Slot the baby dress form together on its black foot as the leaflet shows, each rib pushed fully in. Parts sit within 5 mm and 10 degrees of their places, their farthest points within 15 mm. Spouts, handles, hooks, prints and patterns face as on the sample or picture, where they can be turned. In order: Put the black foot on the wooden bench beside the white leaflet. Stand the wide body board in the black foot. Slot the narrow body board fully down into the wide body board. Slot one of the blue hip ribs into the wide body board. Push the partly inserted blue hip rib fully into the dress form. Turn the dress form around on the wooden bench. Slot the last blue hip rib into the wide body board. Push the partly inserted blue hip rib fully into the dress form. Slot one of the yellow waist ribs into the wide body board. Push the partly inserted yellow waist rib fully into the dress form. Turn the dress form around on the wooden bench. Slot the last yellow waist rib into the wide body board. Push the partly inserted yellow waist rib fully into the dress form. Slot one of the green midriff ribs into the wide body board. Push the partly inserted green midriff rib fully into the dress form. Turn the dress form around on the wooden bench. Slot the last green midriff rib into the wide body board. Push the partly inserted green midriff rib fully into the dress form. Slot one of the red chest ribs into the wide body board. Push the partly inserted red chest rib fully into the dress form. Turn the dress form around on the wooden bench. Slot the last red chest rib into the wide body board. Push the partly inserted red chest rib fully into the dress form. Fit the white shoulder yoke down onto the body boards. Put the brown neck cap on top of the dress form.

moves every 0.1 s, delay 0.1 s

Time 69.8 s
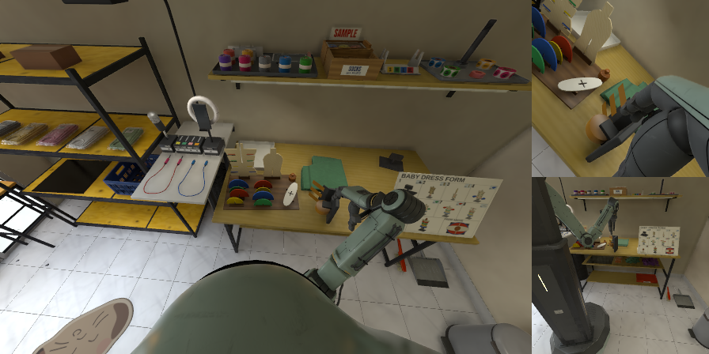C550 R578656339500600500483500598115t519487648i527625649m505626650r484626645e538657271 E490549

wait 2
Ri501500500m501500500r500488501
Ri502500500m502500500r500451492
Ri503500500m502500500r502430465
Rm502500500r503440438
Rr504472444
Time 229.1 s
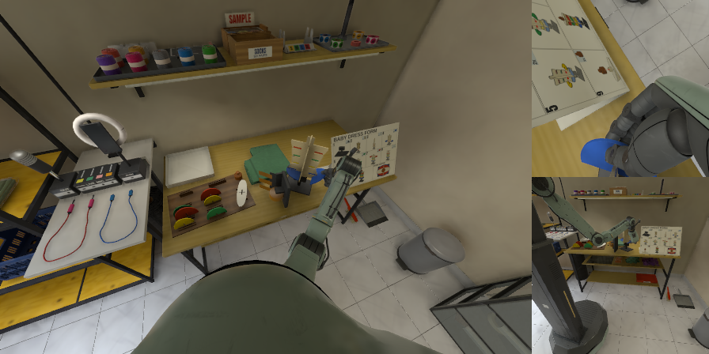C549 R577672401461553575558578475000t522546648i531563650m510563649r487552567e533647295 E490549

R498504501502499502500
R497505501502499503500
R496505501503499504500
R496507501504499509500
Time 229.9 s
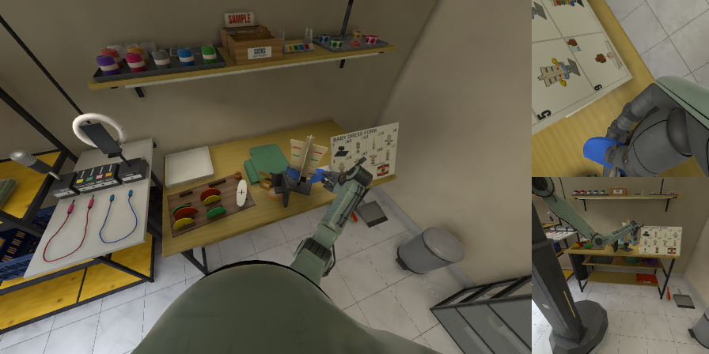C549 R577675401449532580536592486000t523545648i532563649m507562648r487552567e538647292 E490549

R495510502506500516500
R495509502505500517500
R497508501505500517500
R498508500506500516500
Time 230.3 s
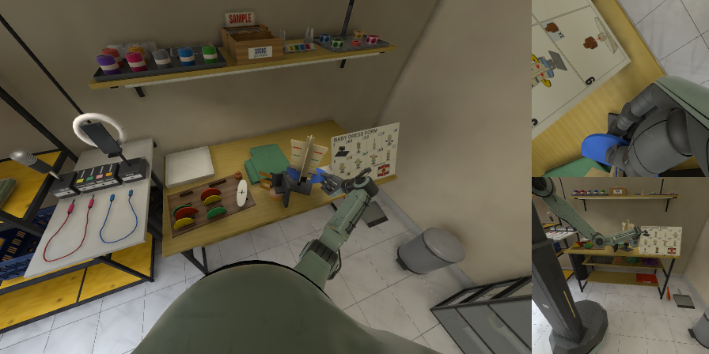C550 R576678401444512582512599494000t522545648i532563649m508563649r487552567e542646290 E490549

R498508501506500515500t501532485m498488493
R498509501503500509500
R498507500
R501500499499500498500
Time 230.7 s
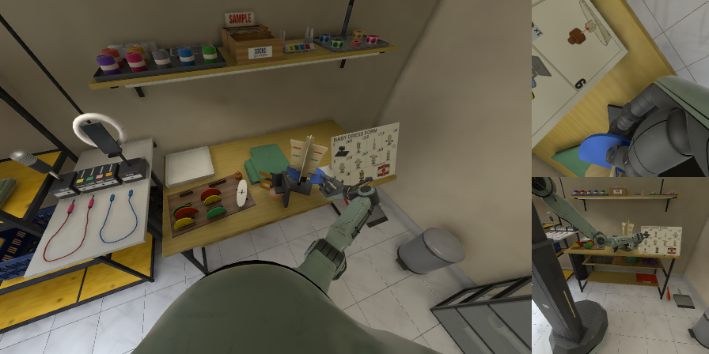C550 R576680401443500582498600500000t521546648i532563649m506563649r487552567e545644290 E490549

R504495499498500495500
R504494499
R502497499499500498500t502531486m500486493
hold
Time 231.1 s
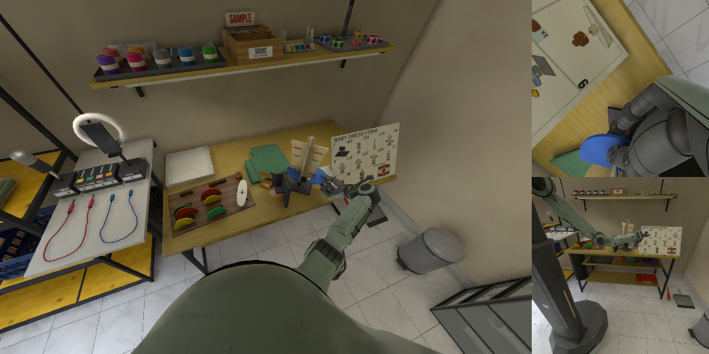C550 R577679401443504582503600497000t520546648i532563650m506564649r487552567e545645290 E490549

hold
R499498500500500499500m501485492
R498496501499500498500
R496495501498500497500
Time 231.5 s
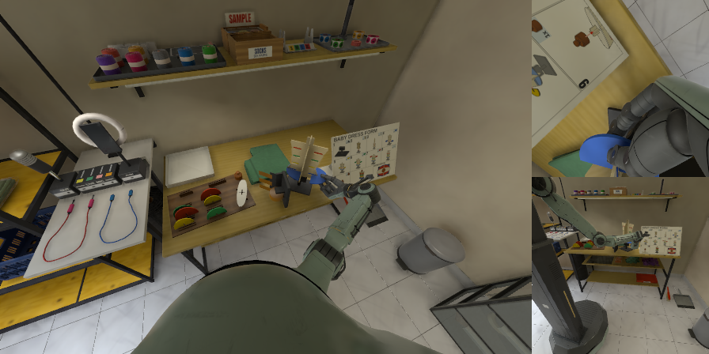C550 R576678401443507582506600496000t520546648i532563650m503563649r487552567e544645290 E490549

R495495502498500498500t502531486i495484493m504484491
R494499502499500501500
R493502502501500504500
R492503503502500505500
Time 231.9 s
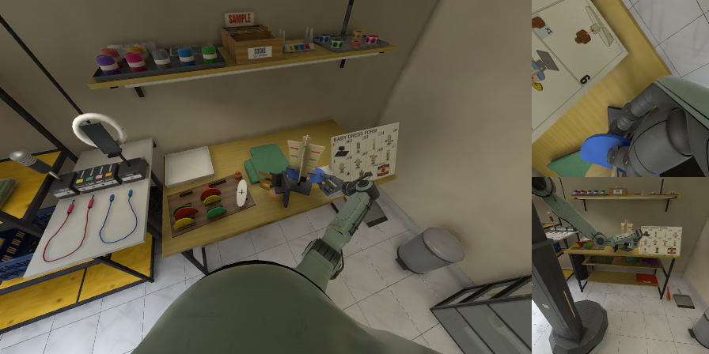C550 R574678401444507582505600495000t520546648i532564650m502563649r487552567e543645290 E490549

R493503503502500505500t501531486i495483492
R495507502
R497510500
R500504500
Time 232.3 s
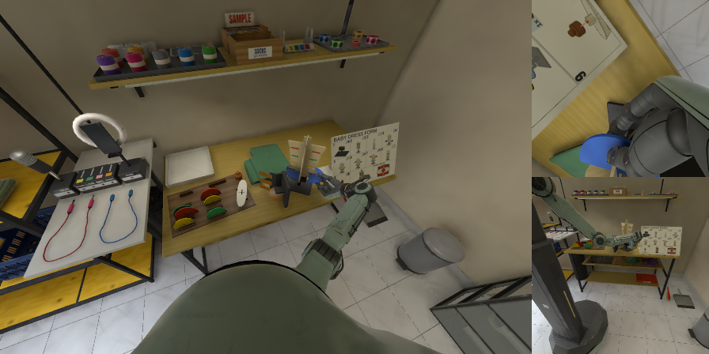C549 R573680402444503583501600497000t520545648i532563649m502562649r487552567e543645290 E490549

R502496500499499500500
R503495499
R503497499500500499500t501532485i494483492m504484490
hold
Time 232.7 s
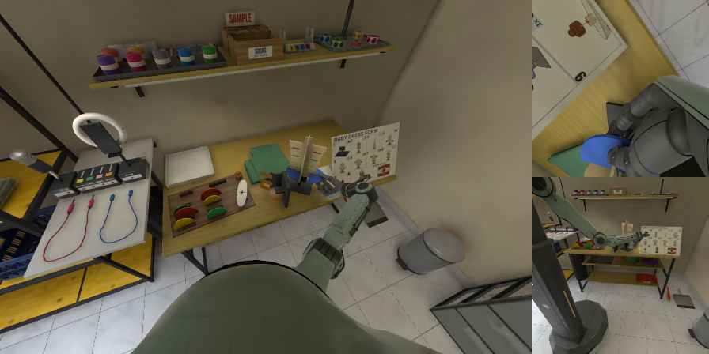C550 R574679402443504582501600496000t519545648i532563649m504563649r487552567e544645290 E490549

Rm503484491
Rm499489494
R500500500
Rm502485492
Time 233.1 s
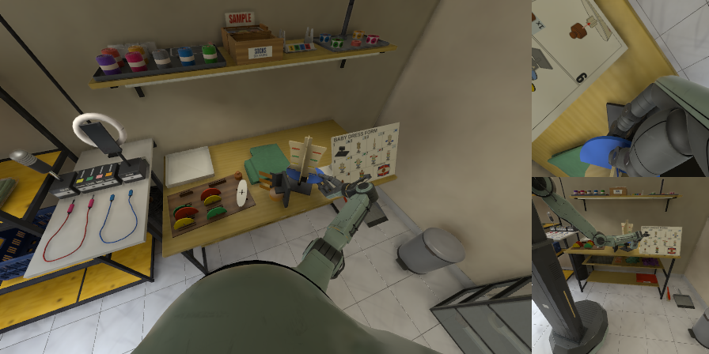C550 R574679402443504582501600496000t517546648i531562649m508564649r487552567e544645290 E490549

Rt504531486m499486493
Rm497488494
Rt505531486m496490495
R499500500t504521492i497490496m499492497
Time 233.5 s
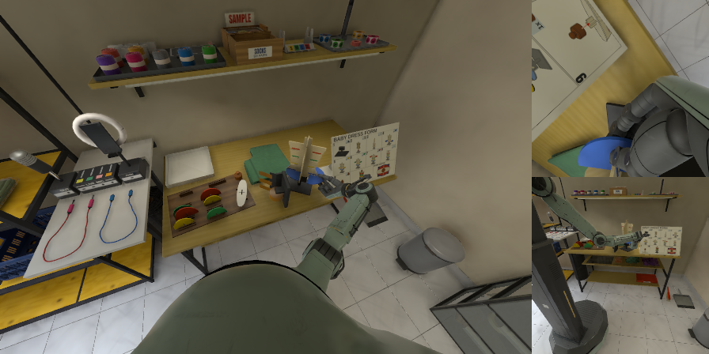C550 R574679402443504582501600496000t516546647i531562649m509565650r487552567e544645290 E490549

Rt501505499i499498499m501498499
Rt500499500i500501500m501500500
Rt500499500
Rm501501500
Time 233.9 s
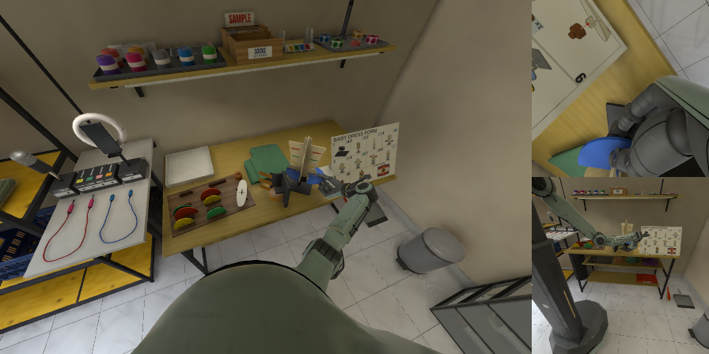C550 R574679402443504582501600496002t516544648i531564649m510566650r487552567e544645290 E490549

Rt500500499i500501500
Rt500497499i500504499m501504499
Rt502494500i500509500m500508499r500498504
Rt503494501m498507500r500497507
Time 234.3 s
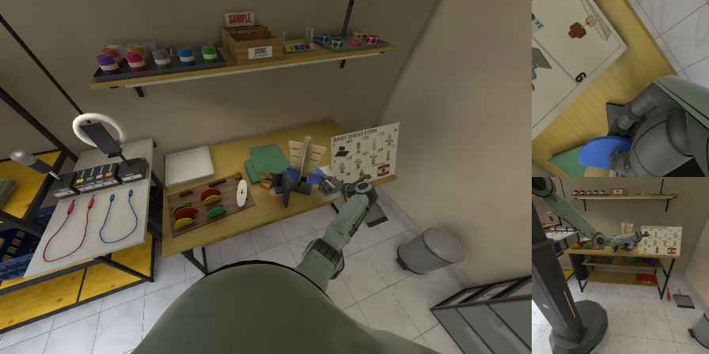C550 R574679402443504582501600496008t516541647i531567649m511570649r487551568e544645290 E490549

Rt503498501i500505501m498504501r500497509
R503500498t502501501m498500501r500499507
R509501492r500500505
R516500486500499498500r500500503
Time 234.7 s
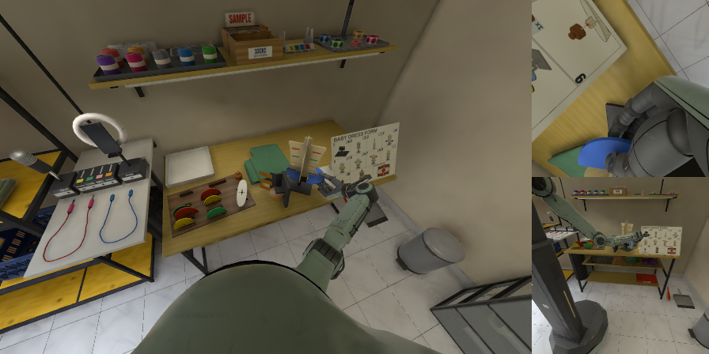C550 R575680400443504582501600496014t519539649i531573650m509573650r487549578e544645290 E490549

R525499478503496495500
R529497475505494491500
R524496479507493488500
R514495487508492486500
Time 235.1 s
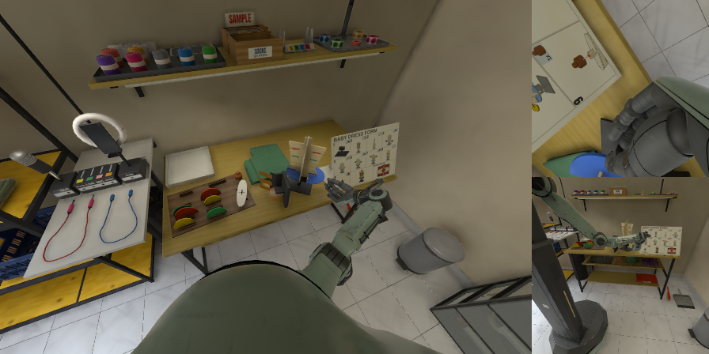C550 R586679391437506578514599504014t519539649i531572650m508573650r487549579e549644286 E490549

R507496492508491485500
R505496494508491485500
R503495495509491485500
R502495496509490485500
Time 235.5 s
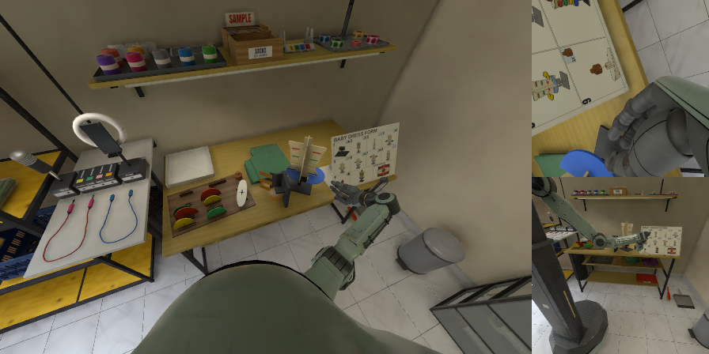C550 R588677387429512570534592519014t519539649i531572650m508573650r487549579e549645284 E490549

R500495497509490486500
R499495497509491486500
R498495497509491486500
R498494498509491486500
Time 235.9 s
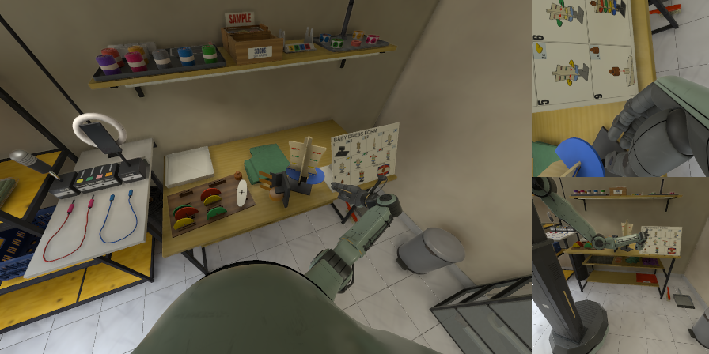C550 R588675386423519561549579537014t519539649i531572650m508573650r487549579e548647282 E490549

R498495498509491486500
R497495498508490486500
R496495498508490486500
R496495499509491486500
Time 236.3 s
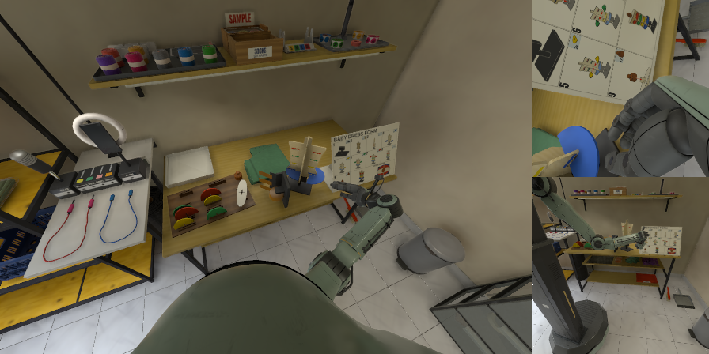C550 R586673384420530552558561555014t519539649i531572650m508573650r487549579e547648281 E490549

R496495499509491486500
R495494499509490486500
R495495499509490486500
R495495499509491486500
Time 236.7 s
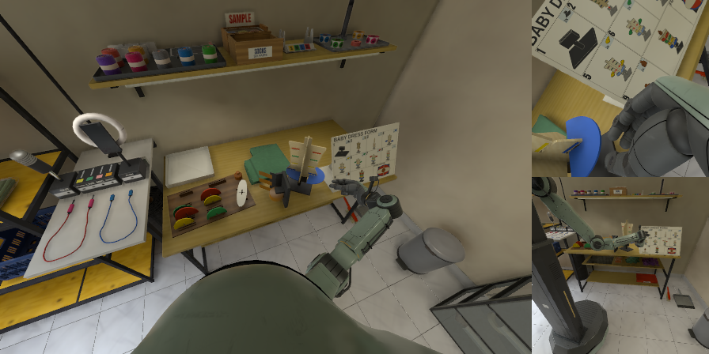C550 R584672384420541545559539570014t519539649i531572650m508573650r487549579e546649280 E490549

R495495499508491486500
R495495499508491486500
R495495499509490486500
R495495499509490486500
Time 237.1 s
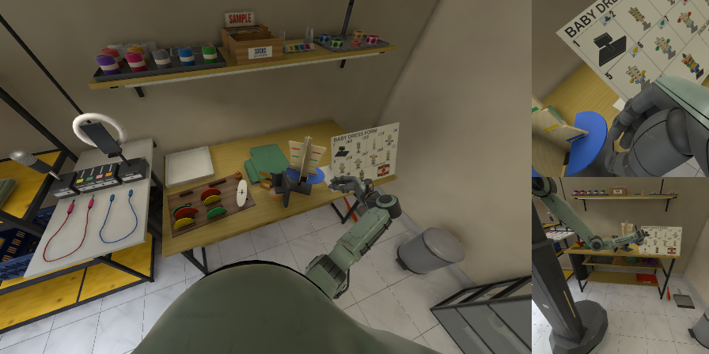C550 R582670383425552540555516582014t519539649i531572650m508573650r487549579e545650280 E490549

R495495499509491486500
R495496499508491486500
R495496499508491486500
R494495499509491486500
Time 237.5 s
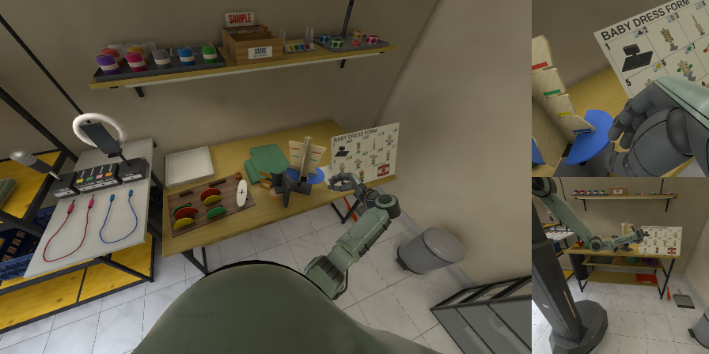C550 R581668383432563537544494590014t519539649i531572650m508573650r487549579e544651279 E490549

R494496499509490486500
R494496499509490486500
R494496499508491486500
R493497499508491486500
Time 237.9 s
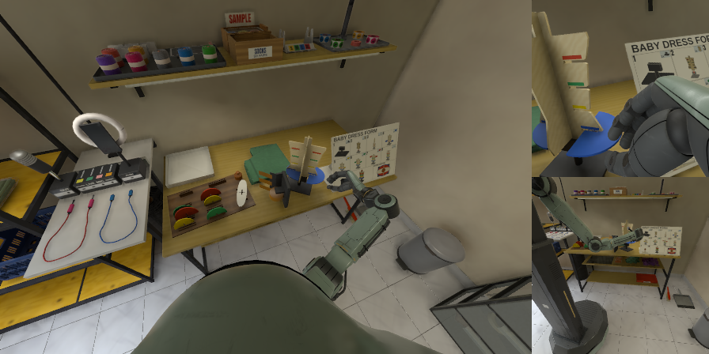C550 R578667382442573537527474593014t519539649i531572650m508573650r487549579e542652278 E490549

R493497500509491485500
R494497500509491485500
R493498499509491486500
R493498499508491486500
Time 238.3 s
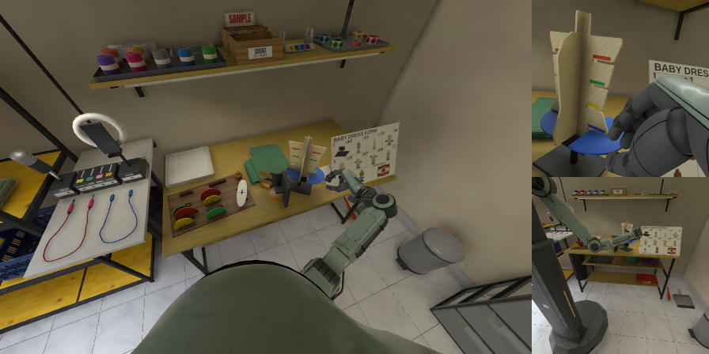C550 R576666382454579540506458590014t519539649i531572650m508573650r487549579e541653278 E490549

R493498499508491486500
R493498500509491486500
R493499499509491486500
R493499499509491486500
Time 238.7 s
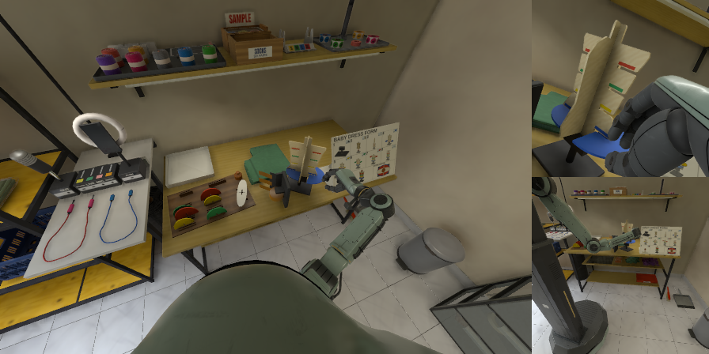C550 R574666382467583546484447583014t519539649i531572650m508573650r487549579e539654277 E490549

R493498499509491486500
R493499499509491485500
R493499499509491485500
R494500499507492488500
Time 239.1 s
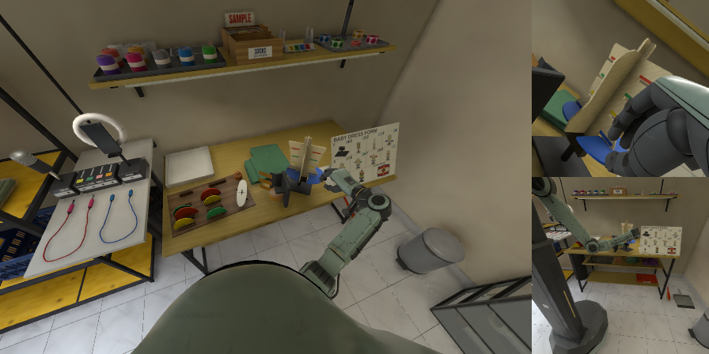C550 R571665382479582553460443572014t519539649i531572650m508573650r487549579e537655276 E490549

R496500500504496493500
hold
hold
R498499500503496495500
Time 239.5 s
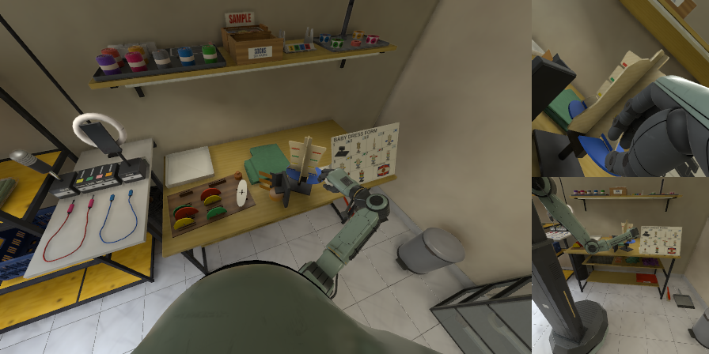C550 R570665382482581556454443568014t519539649i531572650m508573650r487549579e537655276 E490549

R494499499507492488500
R493500499509491485500
R493500499510492485500
R493500500510492486500
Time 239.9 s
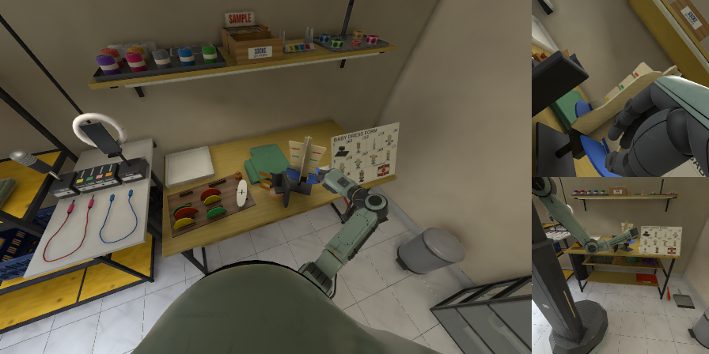C550 R568665382491576564435447554014t519539649i531572650m508573650r487549579e535656275 E490549

R493501500509491486500
R493502500509491485500
R493502501509492485500
R493502501509492486500
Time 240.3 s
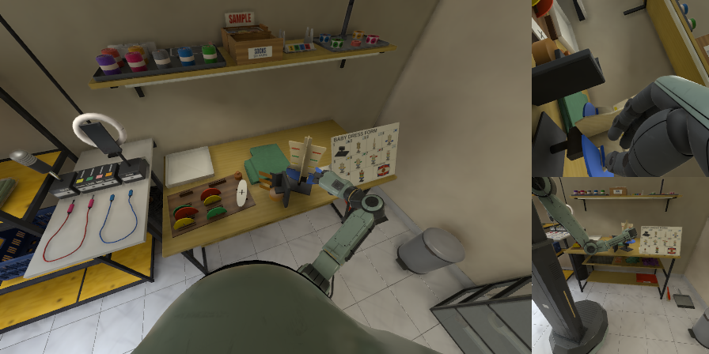C550 R565665383499567574418457538014t519539649i531572650m508573650r487549579e533657275 E490549

R494502501509492486500
R494503502509492485500
R494504504509491485500
R494506507509492486500
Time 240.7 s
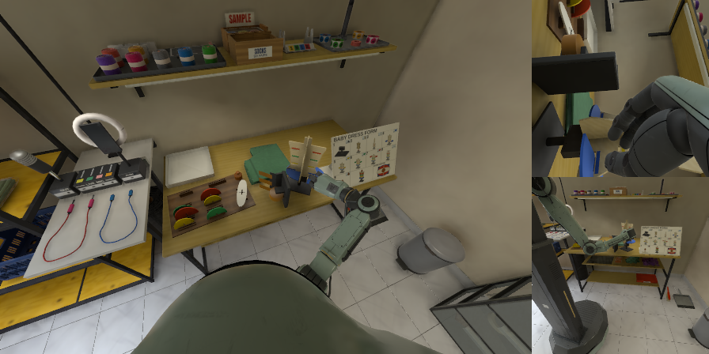C550 R563666384503556583406473521014t519539649i531572650m508573650r487549579e532658275 E490549

R495508510509493487500
R496511512507494489500
R498510513505495492500
R499506508502497496500
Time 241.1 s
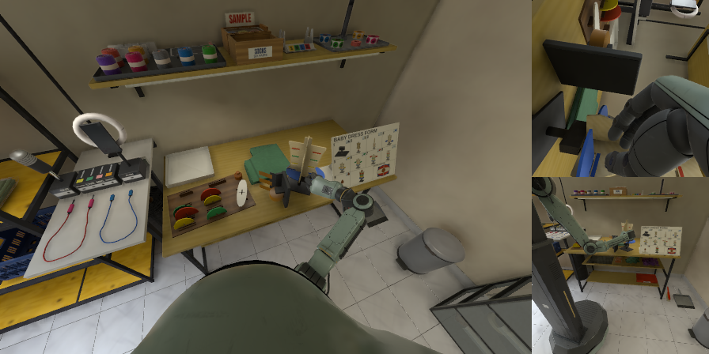C550 R561670389503546589401487510014t519539649i531572650m508573650r487549579e532657277 E490549

R500502503
R500500500
hold
Ri500501501
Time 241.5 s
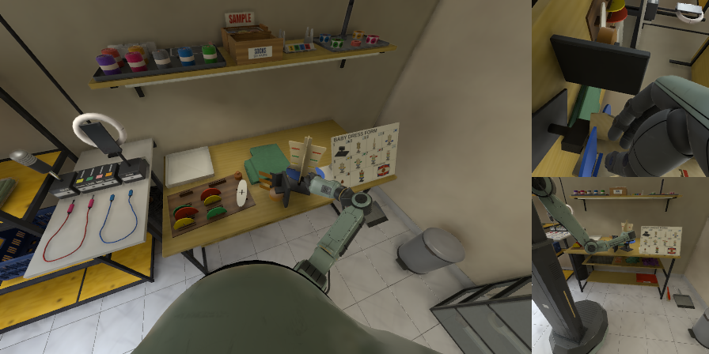C550 R561670390503546589401488509014t519539649i531572650m508573650r487549579e532657278 E490549

Rt500491502i501514502m500505501r500500502
Rt499464502i501542498m500528501r499503518
Rt499438492i500563487m499558492r497531548
Rt498434481i496561478m497569480r496581549
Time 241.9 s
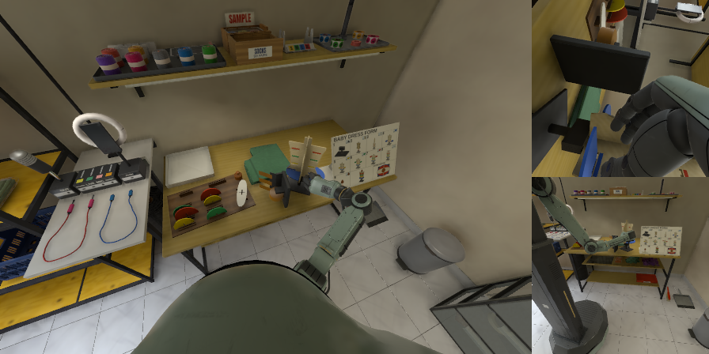C550 R561670390503546589401488509081t519506651i532612649m508601651r486552602e532657277 E490549

Rt498452477i495538482m497553477r497599524
Rt500475483i496520487r501572498
Rt502491491i499509493m499511492
Rt502496495r501513493
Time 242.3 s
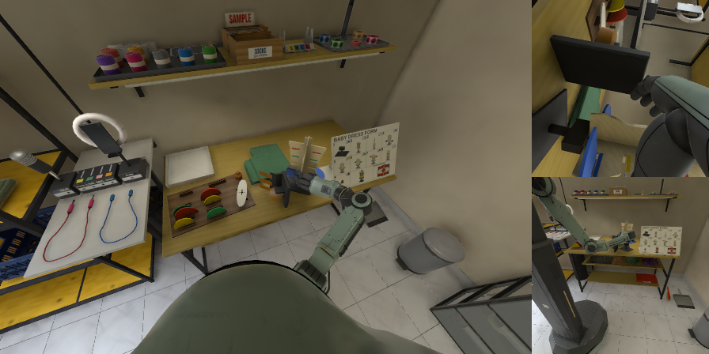C550 R561670390503546589401488509115t518458628i527653628m506654628r484649627e532657277 E490549

hold
R500501501t500501501i500499502m500498502r500501501
R500504509t500506504i500496505m500495505r500495505
R500508517501500500500i500495505m500495505r500494505
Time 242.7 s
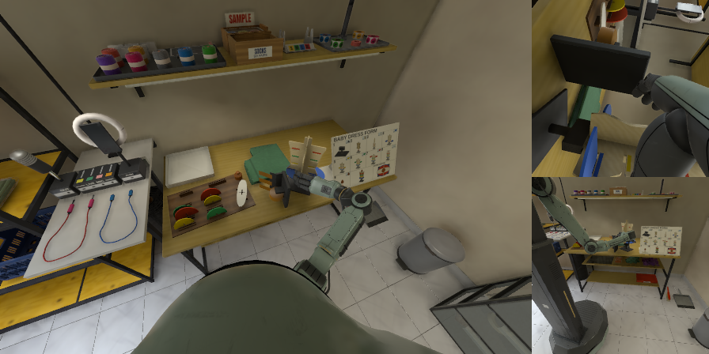C549 R561671393503546589401488509115t519460628i527652629m505652630r484652627e533656279 E490549

R501511522t501505504i500494506m500495505r500494505
R500512523t500504505i500495504m500495504
R500511522t500503505i500496503m500496503
R501509518t500502502i500497502m500498501r500496503
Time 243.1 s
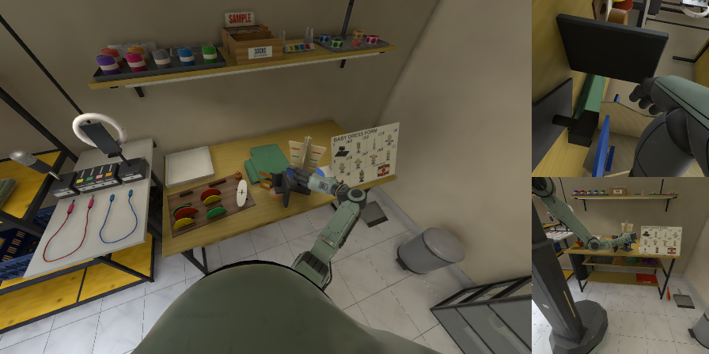C550 R561676401502545589401488509115t519465634i527647634m505647635r484647631e535652285 E490549

R500504508501499500500t500509504i500493503m500497501r500495505
R499499499501498501500t500501501i500497502m500498502r500498502
Rt500503503i500496504m500495505r499496503
Rt500504504i500495506m500492507r499494504
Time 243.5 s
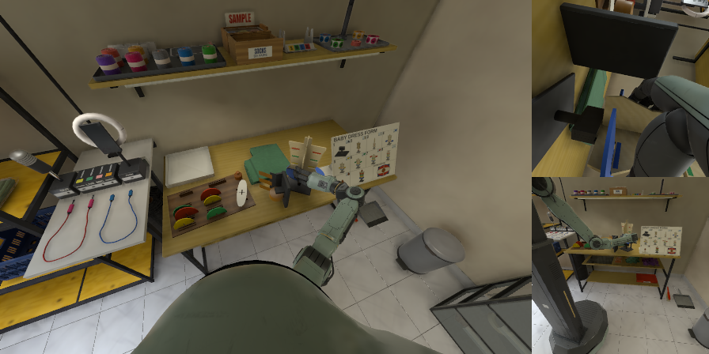C550 R561677403500544590401487507115t519469637i527642637m505644637r484643634e537651287 E490549

R498499499t500508505i500491507m500490508r500491507
R497499499500499500500t500508504i500489507m500489507r500489507
R497499499500498501500t500506504i500488507m500489507r500500499
R497499499t500497499i500489506m500489505
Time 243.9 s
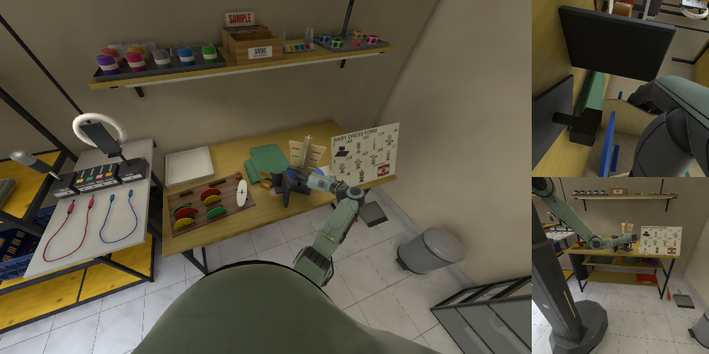C550 R560676403499544590401486506115t519475641i527632646m505631647r484634641e537651287 E490549

R497499500500498501500t500493495i500499500m500489503r500505497
R497500501m500489501
R498500501500499501500m500489500r500501500
R497499500500498501500m500489500
